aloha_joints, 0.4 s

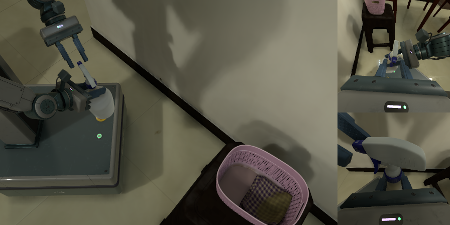R joints -23 -10 56 102 -36 -149, 232 3 533, 58 63 -51, 76 -65 6, 34. L joints -39 -10 91 57 -44 -100, 190 35 630, 41 -64 -65, -80 -59 7, 35. Torso joints 828. Camera 453 -541 1326, 1 49 -87, 100 -2 0
[-0.680, -0.174, 1.597, 0.999, -0.767, -1.743, 0.32, -0.405, -0.179, 0.982, 1.773, -0.632, -2.603, 0.31, 0.828]

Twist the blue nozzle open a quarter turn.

[-0.679, -0.177, 1.591, 0.997, -0.763, -1.749, 0.07, -0.406, -0.179, 0.985, 1.773, -0.633, -2.602, 0.22, 0.828]
